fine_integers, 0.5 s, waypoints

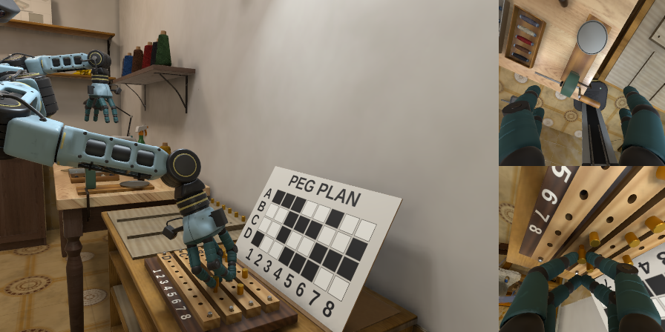R 164 -732 74, 8 -43 -90, 98 18 0, 7, tips 19 -11 130, 19 12 130, -19 5 128, -19 -6 128. L 479 110 340, 0 0 -100, 0 -100 0, 112, tips 19 66 131, 19 -66 131, -19 -66 131, -19 66 131. Base. Camera -326 -1101 383, 83 54 -15, 55 -84 4
16395,-73191,7417,17661,21233,-4031,719,1896,-1127,13007,1857,1212,13049,-1857,506,12835,-1857,-611,12809,47939,11049,33960,-31405,-3,31,11170,1857,6610,13105,1857,-6606,13105,-1857,-6607,13105,-1857,6613,13102,0,0,0

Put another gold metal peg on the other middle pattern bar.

16395,-73191,6217,17584,21293,-4063,0,1897,-877,12907,1857,662,12849,-1857,256,12685,-1857,-261,12658,47957,11088,33959,-31397,-6,12,11170,1857,6610,13105,1857,-6606,13105,-1857,-6606,13105,-1857,6614,13102,-18,-13,0
